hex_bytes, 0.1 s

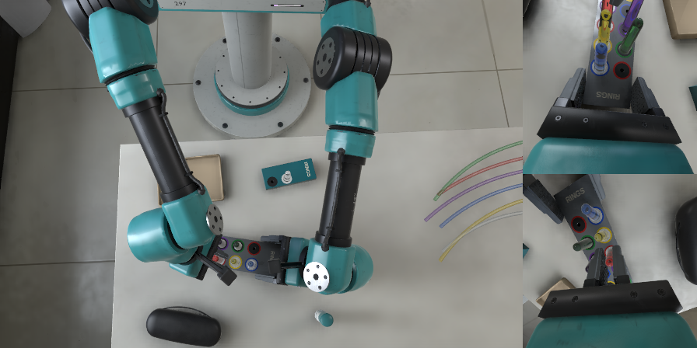R -102 845 33, 41 90 -18, -39 -1 -92, 12. L 4 890 35, -79 61 11, 15 1 99, 70. Camera 913, -1 97 24, 100 1 0

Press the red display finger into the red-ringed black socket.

800800800800800800FFC8008008008008008006A3
